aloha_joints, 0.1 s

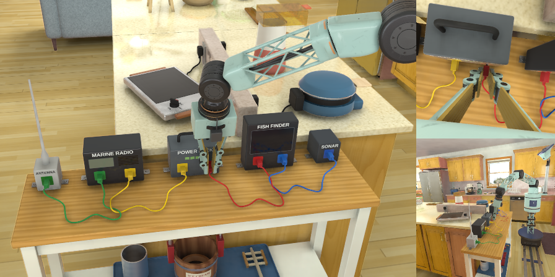R joints 25 72 46 -15 58 74, 991 -534 58, -1 -24 -97, -100 2 1, 14. Torso joints 236. Base. Camera 1237 665 916, -17 -83 -53, -98 19 1
[0.439, 1.249, 0.809, -0.267, 1.007, 1.284, 0.08, 0.236, 0.000, 0.000, 0.000]

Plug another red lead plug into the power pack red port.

[0.441, 1.249, 0.814, -0.294, 0.987, 1.295, 0.00, 0.236, 0.000, 0.000, -0.001]
